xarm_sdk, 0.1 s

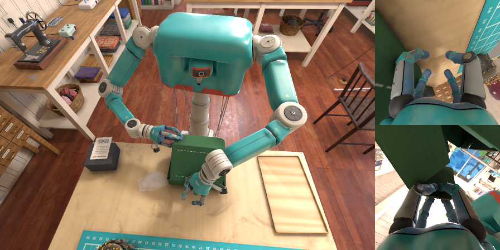R 425 -11 1066, 6 100 4, -95 4 30, 3, tips 0 -8 122, 7 0 122, 0 8 123, -6 0 122. L 610 76 972, 35 -37 -86, 74 67 2, 45, tips 0 30 123, 30 0 123, 0 -28 123, -30 0 123. Base. Camera 775 121 1683, -56 -16 -81, -24 97 -2
right.set_servo_cartesian([425.4, -11.3, 1066.0, 82.8, 72.4, 169.7])
right.set_gripper_position(17)
right.move_thumb(0.0, -8.0, 122.3)
right.move_index(6.9, 0.0, 122.1)
right.move_middle(0.0, 7.9, 122.5)
right.move_ring(-6.0, 0.0, 121.9)
left.set_servo_cartesian([609.8, 75.5, 971.8, 179.0, 30.7, 131.4])
left.set_gripper_position(301)
left.move_thumb(0.0, 29.6, 123.1)
left.move_index(29.7, 0.0, 123.1)
left.move_middle(0.0, -28.5, 123.2)
left.move_ring(-29.6, 0.0, 122.9)
base.move(0.0, 0.0, 0.0)

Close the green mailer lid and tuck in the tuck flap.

right.set_servo_cartesian([425.1, -10.9, 1072.9, 87.1, 64.0, 173.8])
right.set_gripper_position(0)
right.move_thumb(0.0, 17.9, 101.4)
right.move_index(-30.1, 0.0, 80.1)
right.move_middle(0.0, -29.0, 83.7)
right.move_ring(29.3, 0.0, 84.8)
left.set_servo_cartesian([608.3, 74.0, 970.8, 178.8, 30.6, 131.2])
left.set_gripper_position(359)
left.move_index(30.1, 0.0, 122.7)
left.move_middle(0.0, -37.5, 124.2)
left.move_ring(-30.3, 0.0, 123.6)
